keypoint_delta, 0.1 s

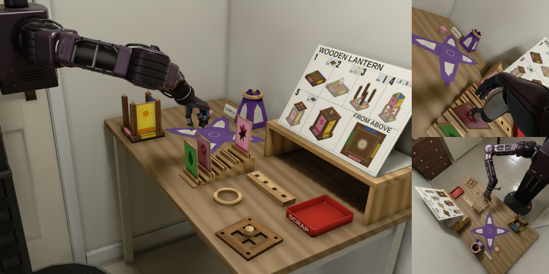R -22 536 1232, 3 100 -1, 78 -1 63, 26, tips 12 20 105, 20 59 106, 5 59 106, -8 33 55, -18 32 50. Base. Camera 1512, 1 42 91, 100 -1 0

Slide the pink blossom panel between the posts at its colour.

R517502477490499505504499501t500500500i500500500m500500500r500500500l500500500 B500500500
